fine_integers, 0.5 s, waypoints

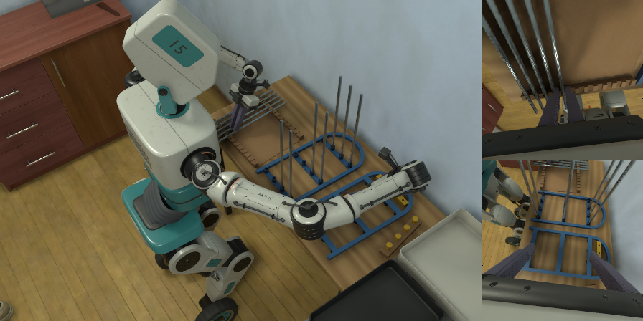R 476 -444 958, 2 54 -84, 100 -4 -1, 128. L 355 174 776, -42 -2 -91, 4 -100 0, 15. Base. Camera -246 -1008 2189, 29 56 -78, 84 -54 -8
47629,-44379,95779,-19386,-18544,-5690,12800,35452,17380,77616,30589,687,-6678,1494,0,0,0

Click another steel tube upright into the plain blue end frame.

47641,-44374,95768,-19385,-18543,-5687,12800,35523,17377,74488,30592,689,-6677,1494,2,5,1
